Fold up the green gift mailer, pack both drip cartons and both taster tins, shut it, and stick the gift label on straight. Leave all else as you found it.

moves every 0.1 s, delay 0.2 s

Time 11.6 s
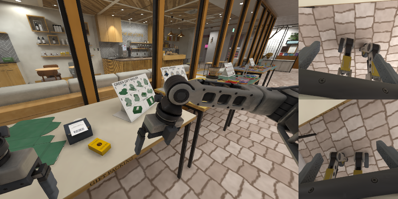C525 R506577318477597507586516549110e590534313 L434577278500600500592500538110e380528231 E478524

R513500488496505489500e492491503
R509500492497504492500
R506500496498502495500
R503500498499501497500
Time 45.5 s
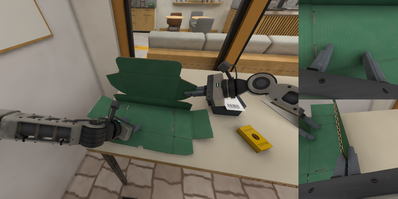C543 R539575338422548540528470591002e622552257 L483609326538566565586500450061e394551284 E505543

R496508489511489489500
R496508489511489489500
R496509490511490488500
R495510490511490488500 L497511499497500502500
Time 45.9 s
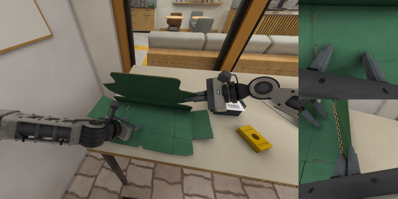C543 R538577332422552536507451587002e623553254 L483609326538566565586500450061e393551284 E505543

R495510491511490488500
R495510492511491488500
R495510492511491487500
R495511493511492487500
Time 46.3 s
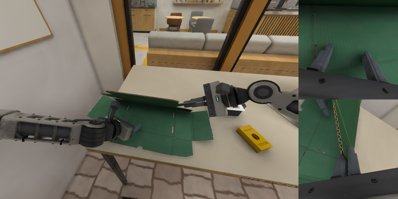C543 R537581327425558533485437576002e624552253 L483609326538566565586500449061e393551284 E505543

R495512493510492487500 L498510500
R495512494510493488500
R497509497506495492500
hold
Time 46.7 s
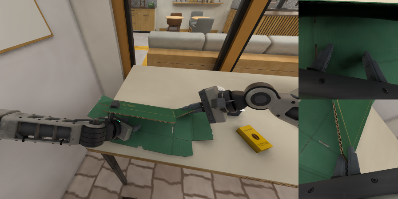C543 R535584322433565534463430561002e624551254 L483609326538566565586500449061e394551284 E505543

hold
hold
hold
L498510499
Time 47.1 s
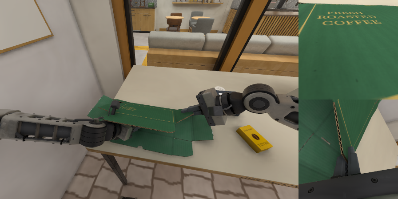C543 R535585321436568536456429555002e624551254 L483609326538566565586500449061e394551284 E505543

R499503504496500502500
R500500508491502506500
R501497511486504509500
R502495513485504510500
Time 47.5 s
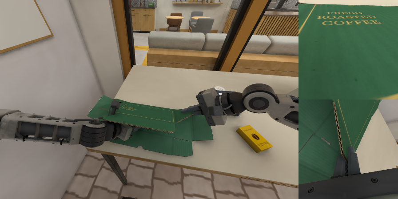C543 R535585321435568535457430556002e624551254 L483609326538566565586500449061e394551284 E505543

R502494513485504510500
R501494514485505510500e495500511
R501494514484505510500 Le503499503
R501495514484505510500
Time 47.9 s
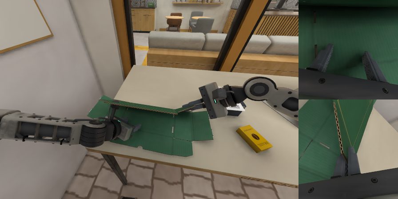C543 R536582325428565526469438572002e622552257 L483609326538566565586500449061e394551284 E505543

R501495514484506510500
R500496514484507510500
R500496513484507509500
R500496513484507509500
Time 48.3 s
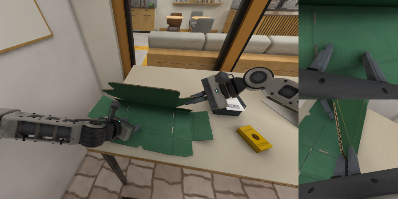C543 R537579330422560518483452586002e620552261 L483609326538566565586500449061e394550284 E505543

R500496514483507509500
R499497514483507509500
R499497514483507508500
R499498514482508508500
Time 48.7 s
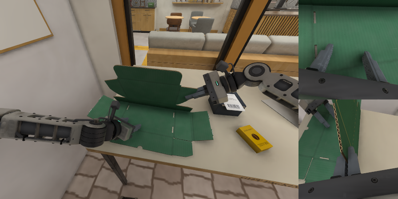C543 R539576335418555515497470595002e618553264 L483609326538566565586500449061e394550284 E505543

R498498514482508508500
R498498514482508507500
R499497516483508506533
R500496521484509505500
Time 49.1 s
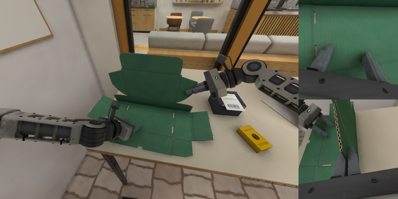C543 R540575341414550513511492599002e615554268 L483609326538566565586500449061e394550284 E505543

R507493522487510503534
R521487512492510500500e506487499
R531482500495509498500e516484487
R535480491497508496500e520483480
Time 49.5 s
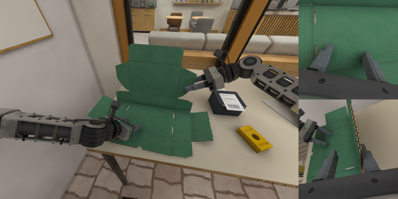C543 R541572349413548514523513596045e612553273 L483609326538566565586500449061e394550284 E505543

R529485484499505493497
R515496477500500490500
R501508473500496487496
R493516471500493484500
